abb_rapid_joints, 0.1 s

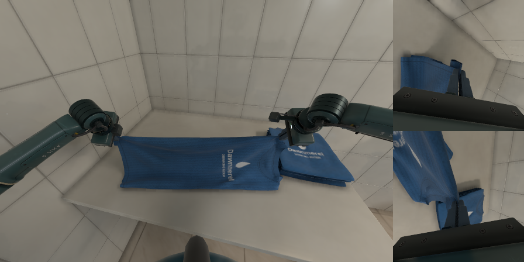R joints 103 66 -102 113 -116 68 -34, 530 -321 1021, 57 -9 -82, 82 -3 57, 3. L joints 54 52 -45 108 -138 91 -51, 553 320 998, 56 19 -81, 83 -4 56, 4. Torso joints 402. Base. Head 0 36. Camera 117 0 1346, 81 0 -59, 0 -100 0
T_ROB_R: MoveAbsJ [102.6,66.4,-102.4,113.2,-116.1,68.5,-33.8], vmax, fine, tool0;
T_ROB_R: g_MoveTo 3.3;
T_ROB_L: MoveAbsJ [53.8,52.3,-45.2,108.1,-138.4,91.3,-50.7], vmax, fine, tool0;
T_ROB_L: g_MoveTo 4.2;
Set_torso [402.4];
Set_base [0.0,0.0,0.0];
Set_head [0.1,36.0];

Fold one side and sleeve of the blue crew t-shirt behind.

T_ROB_R: MoveAbsJ [100.5,63.4,-102.7,108.0,-115.0,66.6,-35.6], vmax, fine, tool0;
T_ROB_R: g_MoveTo 1.6;
T_ROB_L: MoveAbsJ [54.7,49.6,-46.7,102.8,-138.8,90.2,-52.7], vmax, fine, tool0;
T_ROB_L: g_MoveTo 0.9;
Set_head [0.2,36.1];
